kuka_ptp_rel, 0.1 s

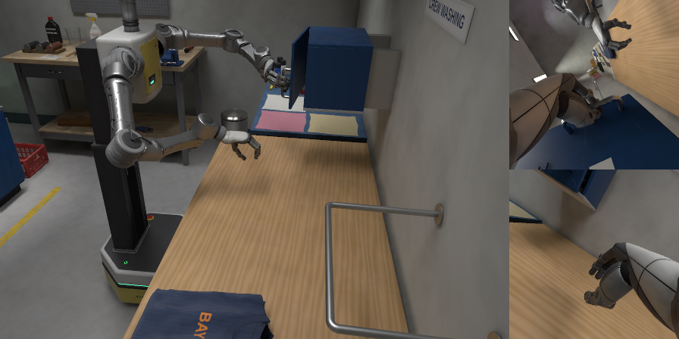R joints 22 63 -57 125 -9 -53 87, 581 -241 972, 37 13 -92, 92 6 38, 36, tips 14 25 134, 25 77 136, 6 77 135, -11 77 132. L joints 70 50 -75 96 -25 6 25, 716 -26 1205, 86 -45 -26, 46 89 0, 0, tips 19 -50 132, 27 -56 135, 6 -51 133, -11 -51 131. Torso joints 825. Base. Camera 741 -1665 1749, -8 86 -51, 99 10 1

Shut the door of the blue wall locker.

R: GRIP(36.1)
L: PTP_REL {A1 0.13, A2 -0.40, A3 0.01, A4 -0.71, A5 0.14, A6 0.16, A7 -0.07}
L: SET_thumb({thumb_x 1.3, thumb_y -0.4, thumb_z 1.1})
